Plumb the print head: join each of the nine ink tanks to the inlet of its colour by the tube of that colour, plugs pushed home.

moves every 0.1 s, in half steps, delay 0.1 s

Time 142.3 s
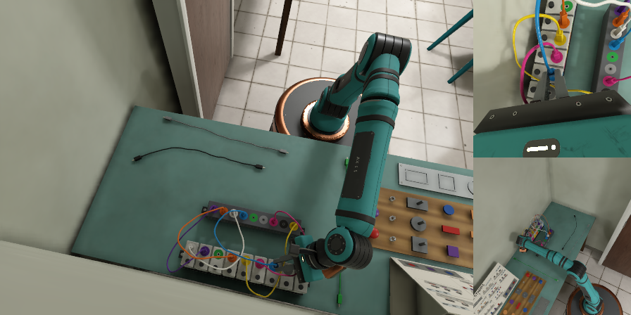C566 R531721262440579490483500599011

hold
hold
hold
R501502502
R500508500
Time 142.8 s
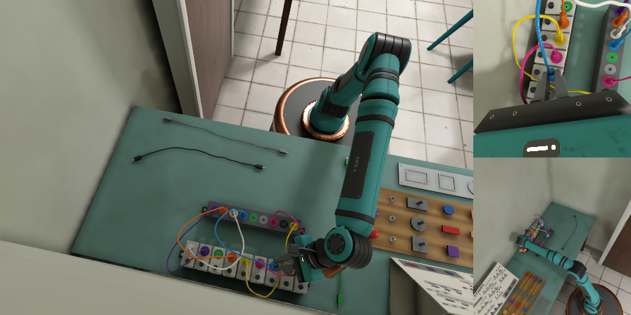C566 R531721263440579490483500599011

R500514500
R500516500
R500516503
R500520503
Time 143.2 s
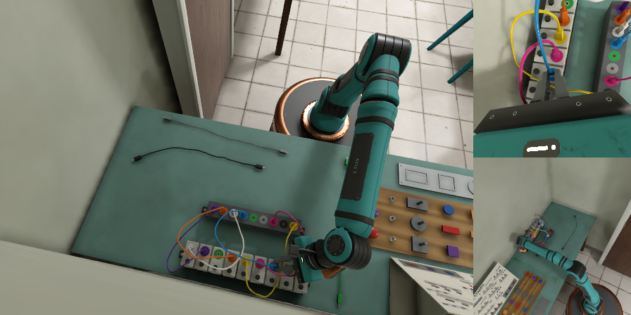C566 R531723262440579490484500599011

R500520503
R500522503
hold
hold
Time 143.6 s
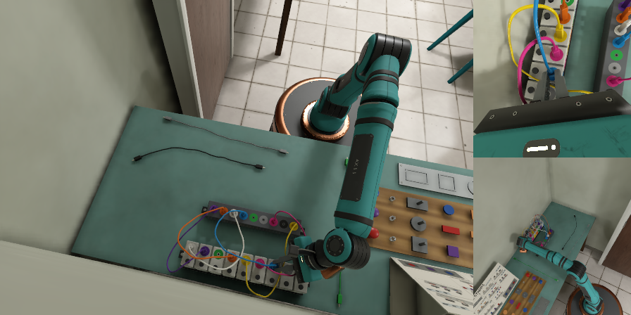C566 R531724262439579490483500599011

hold
R500504503
R500496503
R500494503
hold
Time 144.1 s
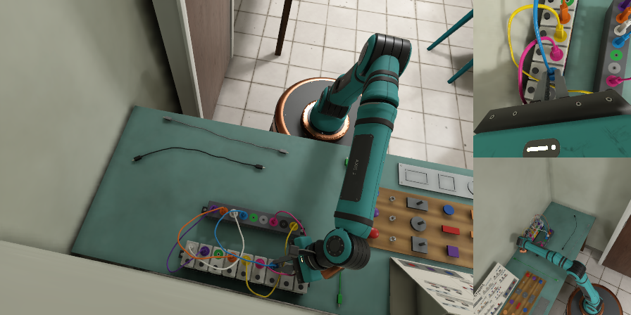C566 R531724262440579490483500599011

hold
R500494503
hold
R500494503498500501510
R500494503498500501509
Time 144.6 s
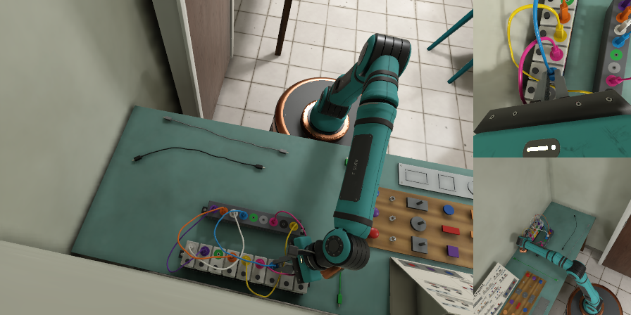C566 R531724262440580490484500599015

hold
hold
R500494503
R502484503
R506460505
